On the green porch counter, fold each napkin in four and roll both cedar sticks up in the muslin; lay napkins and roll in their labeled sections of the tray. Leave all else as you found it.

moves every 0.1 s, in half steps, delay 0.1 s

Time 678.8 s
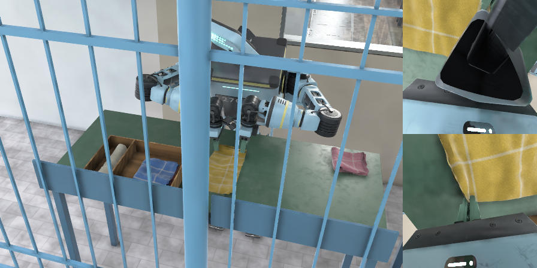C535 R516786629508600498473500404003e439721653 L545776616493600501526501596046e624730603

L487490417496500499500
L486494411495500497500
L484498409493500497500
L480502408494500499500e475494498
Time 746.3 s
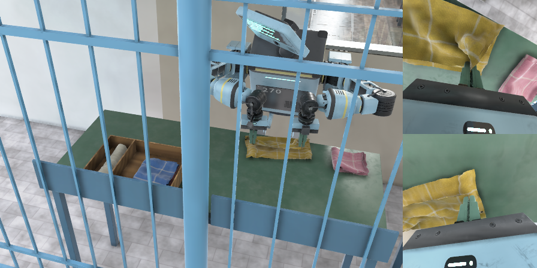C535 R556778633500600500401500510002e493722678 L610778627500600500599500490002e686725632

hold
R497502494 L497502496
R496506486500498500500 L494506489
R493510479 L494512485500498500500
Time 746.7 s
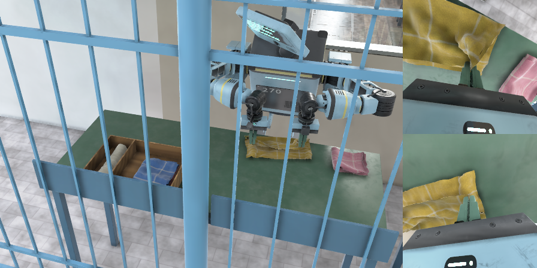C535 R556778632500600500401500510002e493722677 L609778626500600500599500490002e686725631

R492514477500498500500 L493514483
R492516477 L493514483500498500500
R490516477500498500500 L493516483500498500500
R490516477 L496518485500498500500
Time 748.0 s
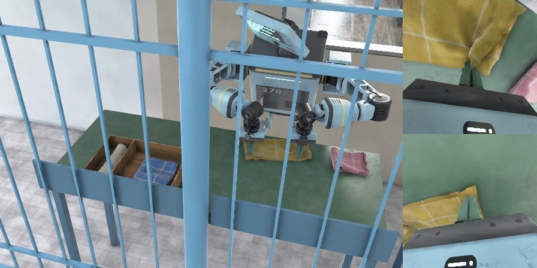C535 R552786622500600499400500507002e495727675 L607786619500600500600500492002e683730630

R497500496 L503500493
R494500499500500500517 L508500497500500500513
R490500500 L510500498
R490500502500500500508 L508500501500500500508
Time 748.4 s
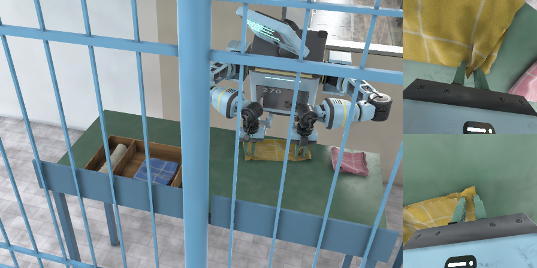C535 R551786621500600499400500507019e495727675 L608786618500600500600500492019e683730630

R492500501 L508500499
R492500501500500500508 L508500499500500500507
R492500501 L510500498
R492500501500500500507 L510500500500500500508
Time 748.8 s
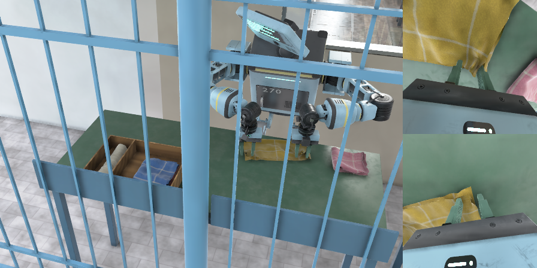C535 R549786621500600499400500507035e494728676 L609786618500600500600500492034e685730631

R490500500 L508500501
R490500500500500500508 L508500499500500500508
R492500501 L508500499e509492503
R492500501 L508500499
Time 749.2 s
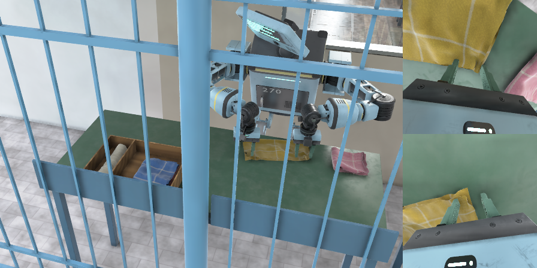C535 R547786621500600499400500507050e493728677 L611786618500600500600500492050e687730631

Re500494500 L506500499
hold
hold
hold
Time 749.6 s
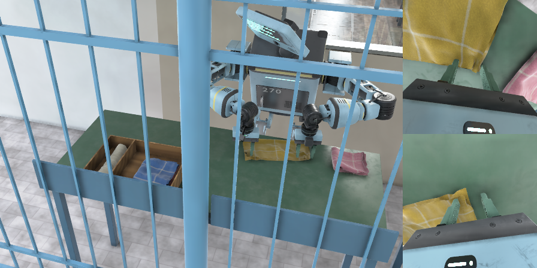C535 R547786621500600499400500507050e492727677 L612786618500600500600500492050e688729632

R501480504 L494478501
R501462508 L490460502
R504462512 L484458501
R505476519 L478470501
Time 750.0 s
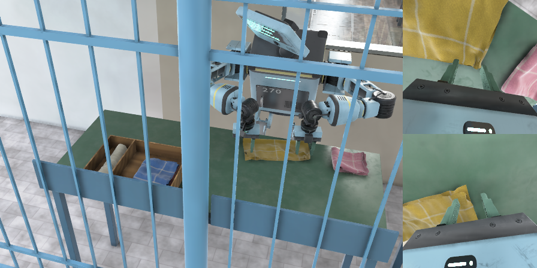C535 R547781622500600499400500507050e492725677 L611781618500600500600500492050e687727632

R509486533498500500500 L467480497
R511490545496498499497 L457486495500498500497
R516492560495498497500e471490525 L444488493
R517494570495498497500e472488527 L434490492
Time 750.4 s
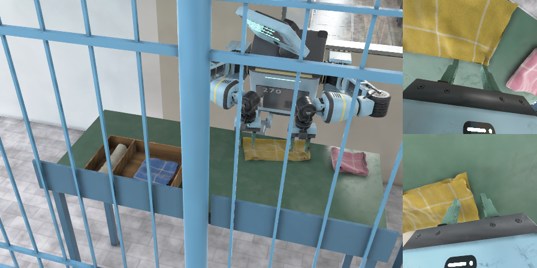C535 R549778630501600497400501507047e489723680 L603777617500600500600500493047e680725630

R515496569496498499500e475492524 L428492491500498500500
R513496559496498499500e481496519 L424494492
R510500539498498498500e488498512 L424500496500498498500
R505502519 L427502501502498498500
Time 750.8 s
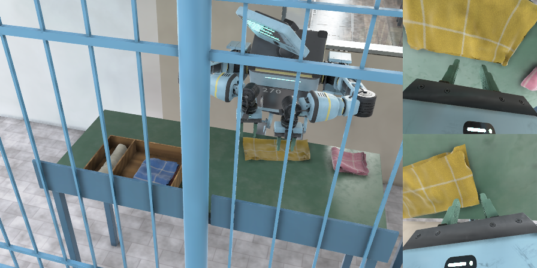C535 R552777644502600493400502505047e483721685 L587775615500600501600500494047e665724628

R504504510 L430506503
R503504508 L432508503504500499500
R503506508 L434508504504500497500e423498514
R501506506 L436508508502498498500
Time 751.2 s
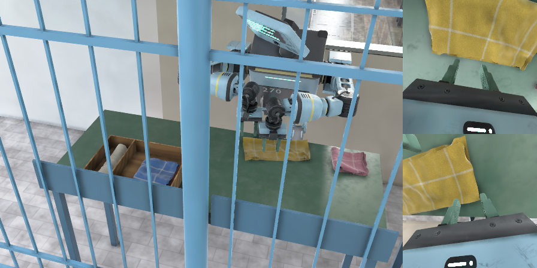C535 R553778647502600493400503505047e483721686 L572776616502600503600498495047e648725629

R501508504 L441508509502498498500
R500506500 L447510510
R500508500 L453512511502500500500
R500510500 L457514513
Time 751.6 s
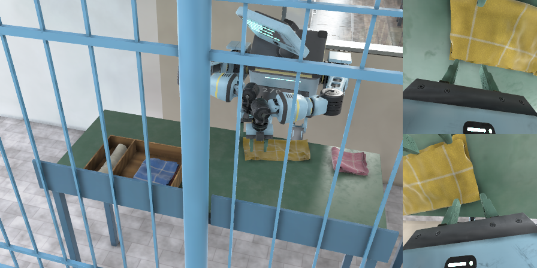C535 R553779647502600493400503505047e482722686 L560778618504600505600496496047e633726633

R500514500 L462518514
R500514500 L466520515
L479514509
hold
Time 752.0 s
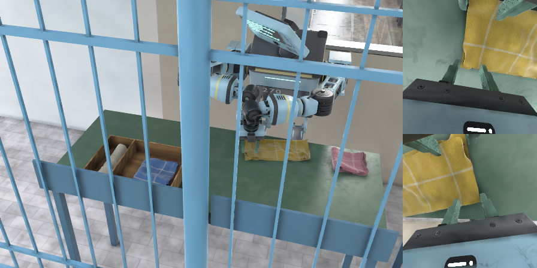C535 R553782647502600494400503505047e482724686 L552782621504600505600496495047e625728637

R502500500
hold
R500502500
R496508501 L500508500500498500500
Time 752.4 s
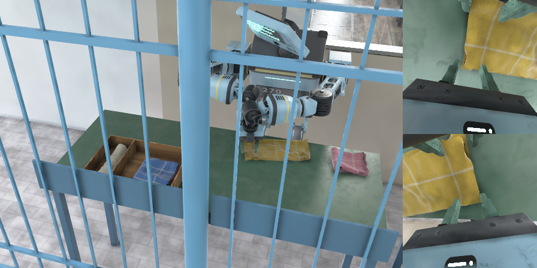C535 R553782647502600493400503505047e483724686 L552782621504600505600496496047e624729637

R494514499500498500500 L498514502
R493520497 L498520502500498500500
R493522497500496500500 L496522503500498500500
R493520497 L498522502500498500500
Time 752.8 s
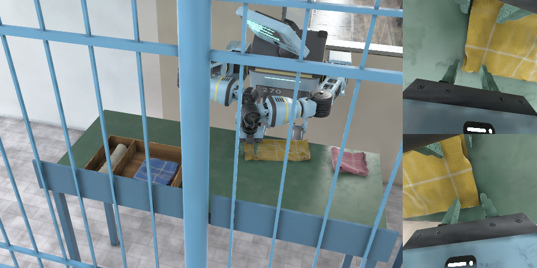C535 R552786647502600494400503504047e482726686 L551786621504600505600496497047e624730637

R494516499 L498518502500498500500
R496510499 Le498498500
hold
R500500500
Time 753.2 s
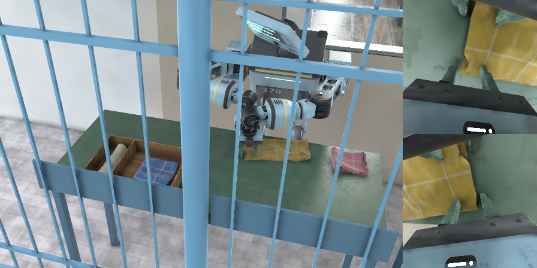C535 R551788646503600494400503502047e481728687 L551789621504600505600496498047e623732637

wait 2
R500502500 L500502500
R500504500 L500504500
R500506500 L500506500
R500506500 L500506500
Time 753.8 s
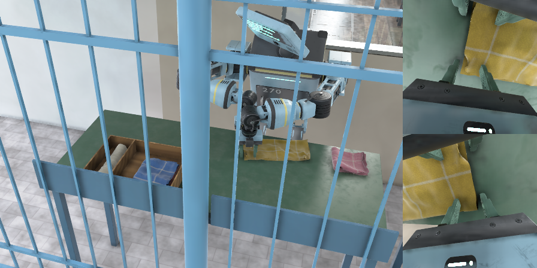C535 R551789646503600494400503502047e481728687 L551789621504600505600496498047e623732637

R500506500 L500508502
R500506500
R500506498 L500506500
hold
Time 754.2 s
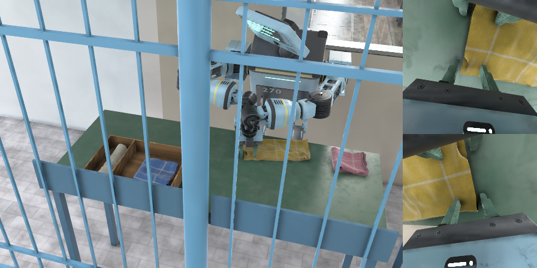C535 R551790647502600493400503503047e481729686 L551789621503600505600497498047e624732637

hold
R502506500500498498495 L502506502502500500495
R504506499 L504506501
R506506499500500500491 L504506499500500500495
R508506499 L506506501
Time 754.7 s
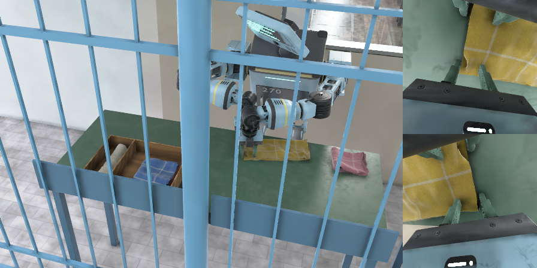C535 R551790647503600493400503502043e481729687 L551789621503600505600497498042e624732637

R506506499500500500494 L506506501500500500494
R504506499 L506506499
R504506499500500500497 L504506499502500500497
R504506499 L506506499
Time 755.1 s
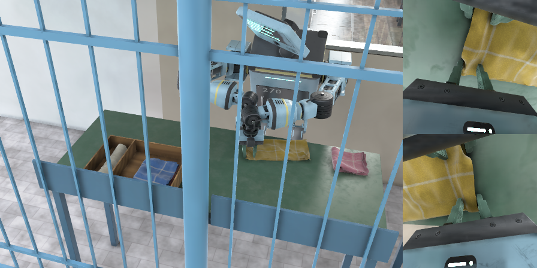C535 R552790646503600493400503502032e482729686 L552789621504600504600496499032e625732637

R504506499500500500496 L506506499502500500495
R504506499 L506506499
R504506499500500500496 L504506499500500500497
R506506499 L504506499
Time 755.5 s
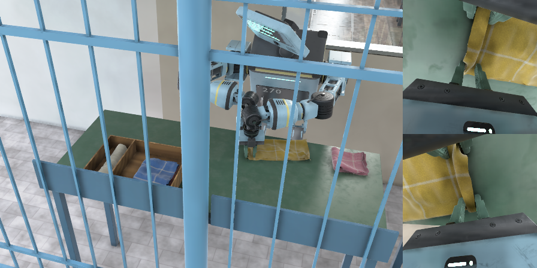C535 R553790646503600493400503502025e482729685 L553789621504600505600496499024e626732636

R504506501502500502496 L506506499500500500495
R504506501 L506506499
R504506499500500500496 L506508499502500500496
R504506499 L506506501
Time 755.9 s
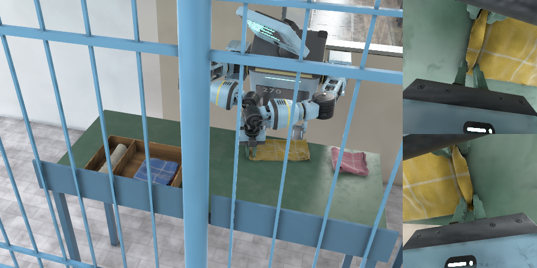C535 R554790646503600494400503502016e483729684 L554789621504600505600496499016e627732636

R506506499500500500494 L508506501500500500494
R510506500500500500494 L510506498500500500494
L508508499
R504506501
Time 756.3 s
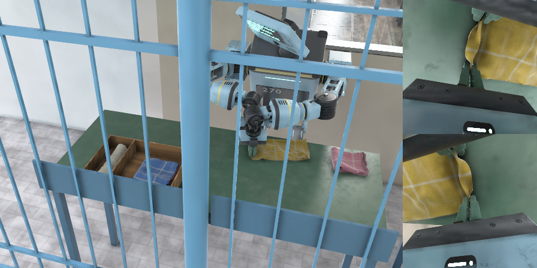C535 R556790646503600493400503502005e484729684 L556789621504600505600496499004e629732635

L502506500
hold
R500506500
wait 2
R504498499 L504498499
R508488501 L508490501
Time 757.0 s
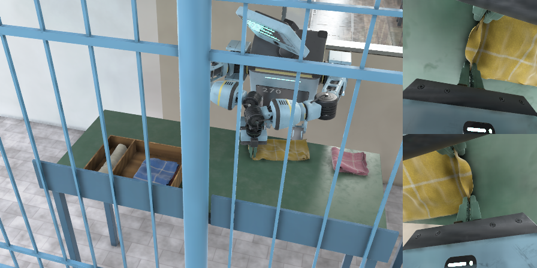C535 R556790646503600493400503502005e484729683 L556789621504600505600496499004e629732635

R510480500 L510482500502502500495
R512474500500502500500 L510476500
R514472498 L512474500500502500500
R516472498 L514474500
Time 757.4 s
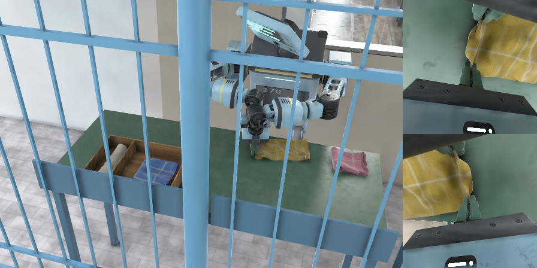C535 R558786646503600493400503502004e486727682 L558786621504600506600496498002e631730634

R518474499 L516474498
R518476499 L516476498500502500500
R516478498502502500500 L514478500
R514482498 L512482500
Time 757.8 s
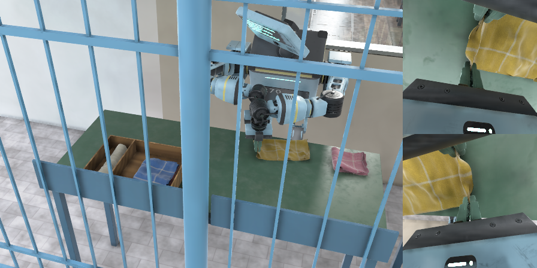C535 R562780646503600493400503503004e489724680 L561780621504600505600496497002e634727633

L508490501
hold
hold
R500500500
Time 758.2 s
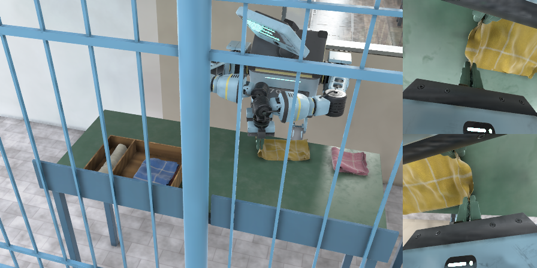C535 R563778646503600494400503504004e490723679 L563778621504600505600496496002e636726632

R502498500 L502500500
R510490500 L510492498
R518482499 L518482497500502502500
R526478498498502502500 L522478499e525482494
R528478498 L526478498500502502500
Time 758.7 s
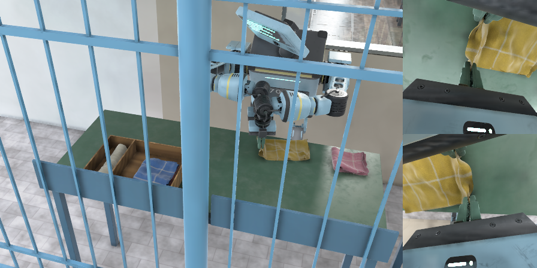C535 R565776646503600494400503503004e492722678 L565776621504600505600497496002e638725632

R530480499500502502500 L528478498500502502500
R532482499 L530482499
R538480498500502502500e536480482 L534480499500502502500
R540480498500504502500e542478481 L540480500
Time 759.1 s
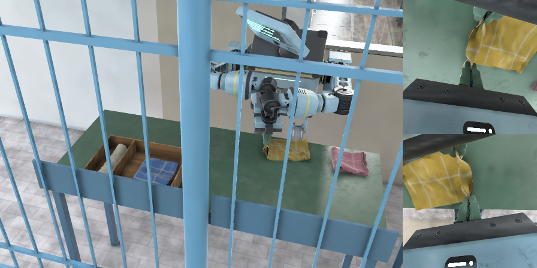C535 R572771646501600494400502505004e498719675 L571771621502600505600498495002e645722630

R544482499e544482481 L544482499500502502500
R548486498500502502500 L544486499500504502500
R548494498500502502500 L544494499
R548500498500504500500 L546500499502504500500
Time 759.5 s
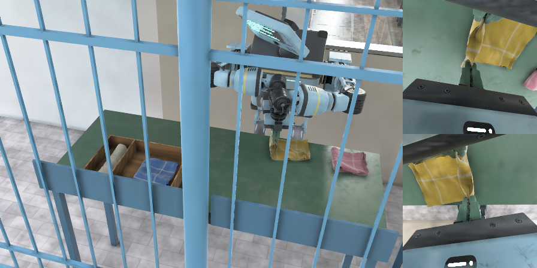C535 R581767645500600494400500507004e507715670 L580768621501600505600500493002e655721629

R548508498500504500500 L546508499e548500498
R548516498500504500500 L544516499500504500500
R546520499 L542518497
R542520497500504500500 L540522498500504500500
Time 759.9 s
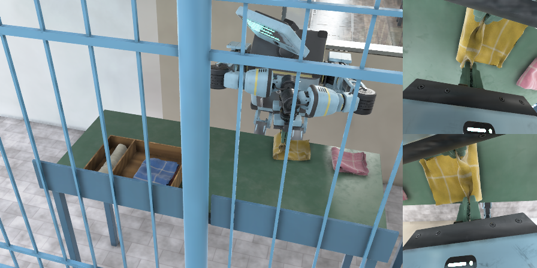C535 R592769645499600494400499510004e517715667 L590769621500600505600500490002e665722628

R536522498 L534522499
R532522499498502498500 L530520499500502500500
R530522499498502498500 L528522498500502500500
R528522498500502500500e527506494 L526524498
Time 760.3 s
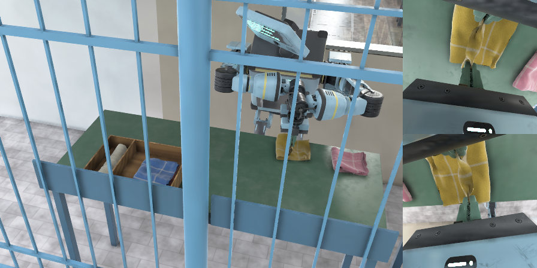C535 R600774645499600494401500512004e525717664 L597773621500600505599500488002e673725629

R524524496500502500500e525508494 L524524498500502500500
R522522499500502500500e523510494 L520520499
R512514500e514508496 L510514500500502500500
Re504502499
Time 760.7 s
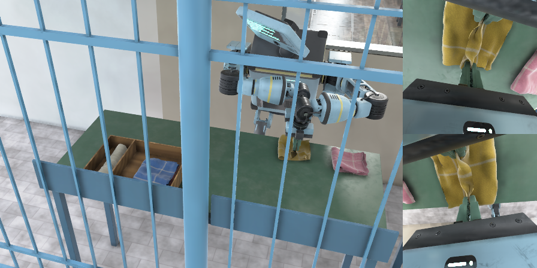C535 R606779644499600494401500514004e530719663 L603778620501600505599500487002e678727629

L500500500
R500500500
hold
hold
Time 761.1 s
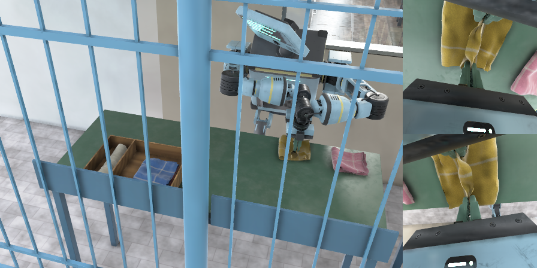C535 R606779645499600494401500514004e531720663 L603779620501600505599500486002e679728629

R506504499 L506504499
R514508500500502502500 L512508500500502502500
R518512499501502504500 L518512499501502504500
R520516499501500506500 L518514499501500506500
